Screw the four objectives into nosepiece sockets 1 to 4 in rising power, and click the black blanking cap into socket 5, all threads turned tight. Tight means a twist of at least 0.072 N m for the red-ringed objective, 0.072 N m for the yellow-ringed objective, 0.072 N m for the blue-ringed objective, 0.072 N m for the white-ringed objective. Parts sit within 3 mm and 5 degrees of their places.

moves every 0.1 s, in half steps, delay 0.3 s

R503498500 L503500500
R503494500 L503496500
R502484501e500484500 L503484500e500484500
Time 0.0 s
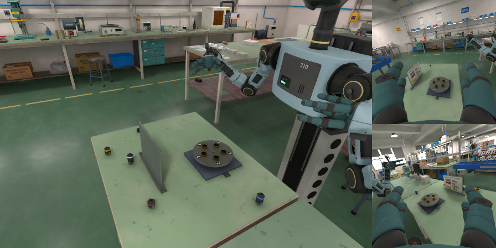C532 R531577515482507402404518519112t519434631i519566631m481566631r481434631e603615556 L588561375429507570570516569112t519566631i519434631m481434631r481566631e648620373

R502468501e500468500 L502468501e500468500
R502452501e500454500 L502452501e498454499
R503440500e496448502 L502440501e497446490
R503440500e496448502 L503440500e498446493
R503444500e499448502 L503442500e499446494
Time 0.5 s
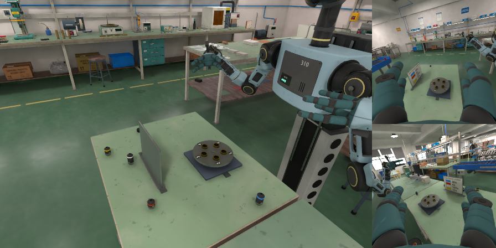C532 R531574515482507402404519519112t519434631i519566631m481566631r481434631e603613556 L588557375429507570570516569112t519566631i519434631m481434631r481566631e648618372

R502448501e500450500 L503448500e500450500
R502450501e500450500 L502450501e500452503
R502450501e500450500 L502452501e500452503
R503452500e501450498 L502452501e500452503
R503450500e501450498 L503450500e502450501
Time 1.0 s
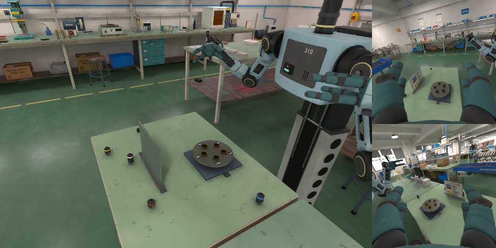C532 R531561515482507402404519519112t519434631i519566631m481566631r481434631e602602557 L588544375429507570570516569112t519566631i519434631m481434631r481566631e647606371

R503452500e502450497 L503452500e500450503
R503460500e505452496 L503460500e503454512
R503476500e505468496 L503476500e501470511
hold
R502498501
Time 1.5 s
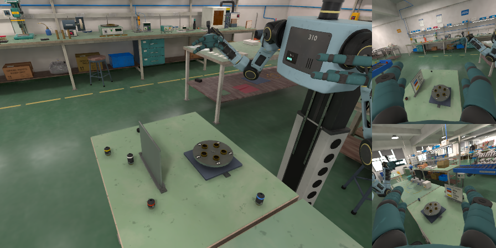C532 R531550515482507402404519519112t519434631i519566631m481566631r481434631e603590556 L587534375429507570570516569112t519566631i519434631m481434631r481566631e648595371

hold
hold
hold
hold
B501498504
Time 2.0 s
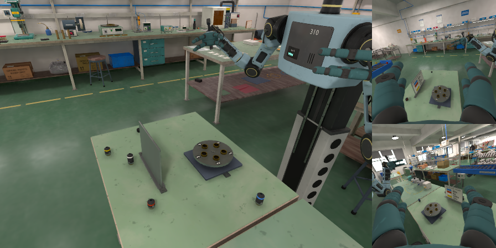C532 R530548515482507402404519519112t519434631i519566631m481566631r481434631e603586556 L587532374429507570570516569112t519566631i519434631m481434631r481566631e648591373

B503495512
B507491524
B510486535
B513481546
B515478555
B518475563
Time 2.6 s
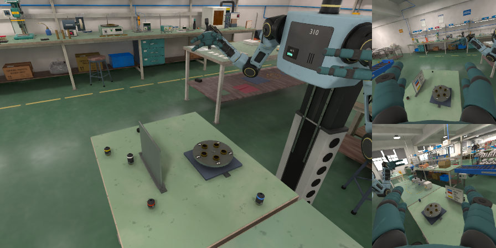C532 R528548512485507401403518516112t519434631i519566631m481566631r481434631e598586556 L590532374427507568568516572112t519566631i519434631m481434631r481566631e649591374

B520473569
B522471574
B523469578
B524468580
B524469580
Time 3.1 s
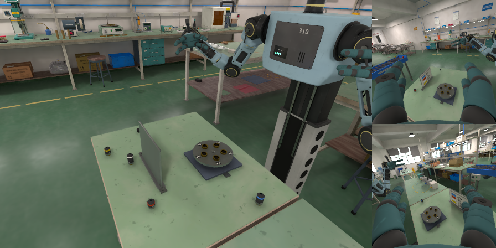C532 R510548498503507400402518498112t519434631i519566631m481566631r481434631e568586553 L596532374416507553554516583112t519566631i519434631m481434631r481566631e656591386

B523470578
B522471575
B520472570
B518475563
B516478555
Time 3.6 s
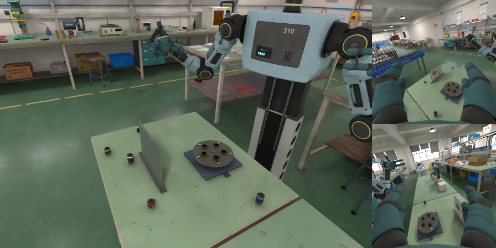C532 R487548467535507406407519467112t519434631i519566631m481566631r481434631e529586539 L608531376403507524525516596112t519566631i519434631m481434631r481566631e661591405

B513482546
L504500501 B510486536
B507490525
B504494513
hold
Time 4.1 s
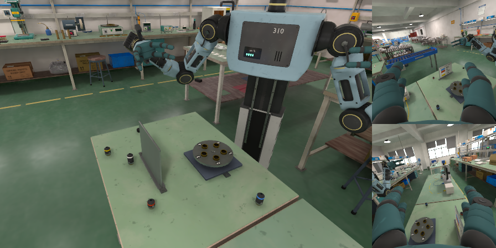C532 R477549441555507416417519447112t519434631i519566631m481566631r481434631e502586521 L615532379400507502503516599112t519566631i519434631m481434631r481566631e661591420

hold
hold
hold
hold
hold
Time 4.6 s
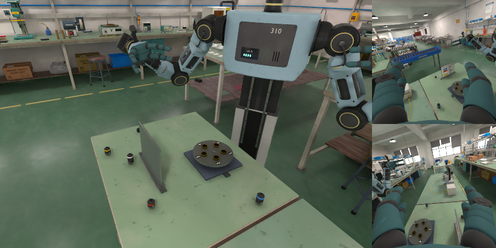C532 R477548436558507419420519444112t519434631i519566631m481566631r481434631e497586517 L617532381400507497498516599112t519566631i519434631m481434631r481566631e660591423

hold
hold
R504498495506500495500t500506500i500494500m500494500r500506500
R505500484514502488500t500512500i500488500m500488500r500512500
R503516467529504479500t500512500
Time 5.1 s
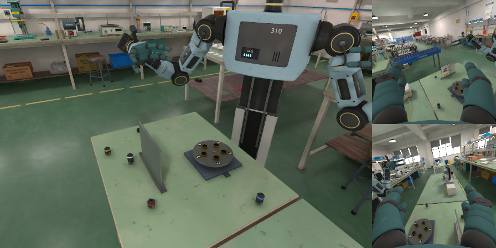C532 R477548436558507419420519444112t519434631i519566631m481566631r481434631e497586517 L617532380400507497498516599112t519566631i519434631m481434631r481566631e660591423

R501534450539508472500t500511500i500489500m500489500r500511500
R500554432552512462500t500511500i500489500m500489500r500511500
R497566419561516456500t500511500i500489500m500489500r500511500
R494570410567520453500t500511500i500489500m500489500r500511500
R491570407569524453500t500511500i500490500m500490500r500511500
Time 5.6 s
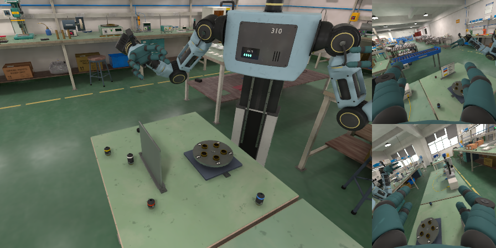C532 R477552429558514419422539451088t519449631i519553631m481553631r481447631e494584518 L617532380400507497498516599112t519566631i519434631m481434631r481566631e660591423

R488566405568528454500t500511500i500489500m500489500r500511500
R486564406568532454500t500511500i500489500m500489500r500511500
R486560406567536456500t500505500i500489500m500489500r500511500
R486558406569540457500t500505499i500495499m500495499r500505499
R486556406567544458500t500502499e468478410
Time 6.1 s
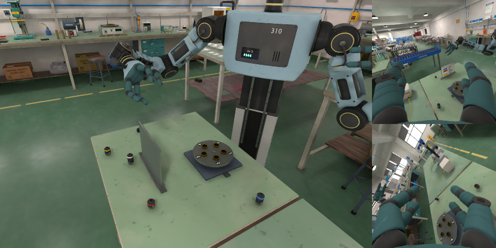C532 R475568408554534423440580493056t519466631i519537632m481537632r481463632e482576514 L617532380400507497498516599112t519566631i519434631m481434631r481566631e660591423

R485556408567548458500t500506499i500494499m500494499r500506499
R490558409566552460500t500500501i500499500m500499500r500501500
R490558411567556463500t500504500i500493499m500493499r500507499
R495560415565562464500t500498500i500500501m500500501r500499500
R498564420566566467500t500499500r500499500
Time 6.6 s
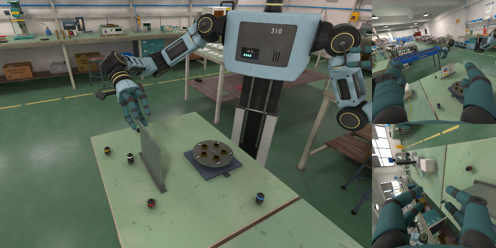C532 R472582387547555431476583550039t519473631i519529631m481529631r481472631e473570497 L617532380400507497498516599112t519566631i519434631m481434631r481566631e660591423

R502570428563570470500i500502500m500502500
R506574436562574472500i500501500m500501500
R512580449558578474500
R519586459554582479500
R528592476551584483500
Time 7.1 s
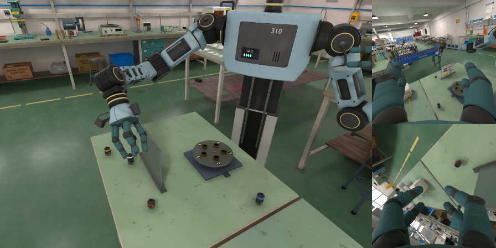C532 R470597369536575445528547583039t519472631i519528631m481528631r481472631e474566474 L617532380400507497498516599112t519566631i519434631m481434631r481566631e660591423

R535596491547582485500e545518454
R538592504536570490500
R535580510528558494500
R530562510518540496500
R523546510512528497500
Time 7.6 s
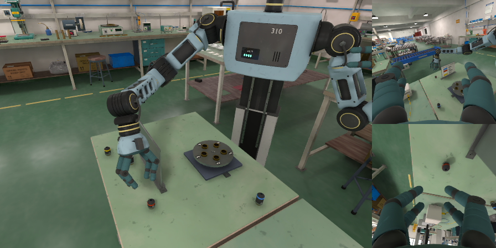C532 R475618363520590461580508560040t519472631i519528631m481528631r481472631e482566459 L617532380400507497498516599112t519566631i519434631m481434631r481566631e660591423

R514530505506516499500
R506518502
R504508501
R503502500500500500500
R502500501
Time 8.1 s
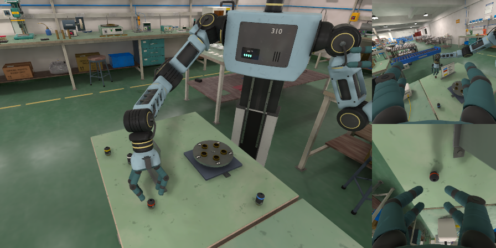C532 R480630364513594468593500538040t519472631i519528631m481528631r481472631e488571457 L618532380400507497498516599112t519566631i519434631m481434631r481566631e660591423

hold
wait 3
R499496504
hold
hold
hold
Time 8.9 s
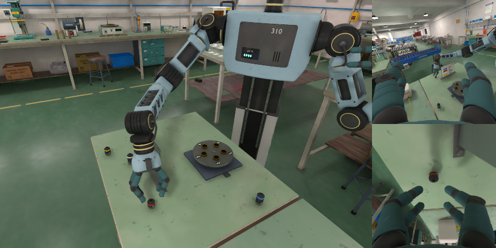C532 R481631364513594468593500537040t519472631i519528631m481528631r481472631e489571456 L618532380400507497498516599112t519566631i519434631m481434631r481566631e660591423

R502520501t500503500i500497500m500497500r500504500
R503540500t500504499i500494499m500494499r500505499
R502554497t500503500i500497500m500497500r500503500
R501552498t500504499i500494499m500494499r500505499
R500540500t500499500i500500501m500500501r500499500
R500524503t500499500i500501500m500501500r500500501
